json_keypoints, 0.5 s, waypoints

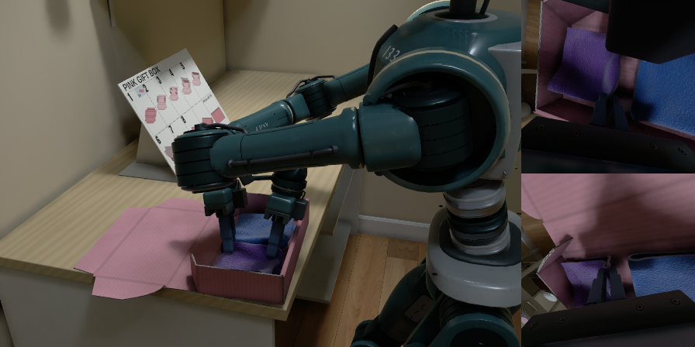R 412 50 840, -20 27 -94, 8 -95 -29, 8. L 322 38 840, 14 29 -95, 8 -95 -29, 9. Base. Camera 42 874 1441, 31 -84 -44, -94 -33 -2
{"right": {"points": [435.6, 17.4, 953.4, 410.8, 63.4, 844.4, 413.1, 36.3, 836.2]}, "left": {"points": [305.5, 2.8, 953.2, 323.6, 24.5, 835.7, 321.1, 51.9, 843.8]}, "base": [0.0, 0.0, 0.000]}

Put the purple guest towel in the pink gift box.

{"right": {"points": [435.9, 14.4, 946.6, 411.6, 56.5, 836.1, 413.8, 30.2, 828.9]}, "left": {"points": [305.0, -0.3, 947.2, 323.4, 18.9, 829.4, 321.1, 45.2, 836.5]}}
